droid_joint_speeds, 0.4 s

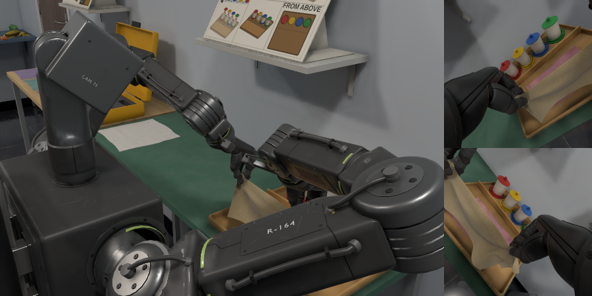R joints 127 43 -113 128 76 -63 75, 454 -92 173, 0 0 -100, 97 25 0, 0, tips 12 31 104, 18 40 105, 4 39 105, -11 38 102, -23 40 92. L joints 131 37 -116 129 77 -70 93, 450 90 173, 0 0 -100, -100 0 0, 0, tips 16 -34 103, 19 -45 106, 5 -39 104, -11 -38 102, -23 -40 92. Torso joints 607. Base. Camera -103 -595 645, 53 74 -41, 81 -59 0

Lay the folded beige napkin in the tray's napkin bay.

[-0.06, 0.00, -0.06, 0.07, -0.14, 0.02, 0.12, 1.00, 0.000, 0.000, 0.000, 0.000, 0.000, 0.000, 0.000, 0.000, 0.000, 0.000, 0.000, 0.000, 0.000, 0.000, 0.000, -0.07, -0.01, -0.04, 0.07, -0.14, 0.01, 0.13, 1.00, 0.000, 0.000, 0.000, 0.000, 0.000, 0.000, 0.000, 0.000, 0.000, 0.000, 0.000, 0.000, 0.000, 0.000, 0.000, -0.001, 0.000, 0.000, 0.000]
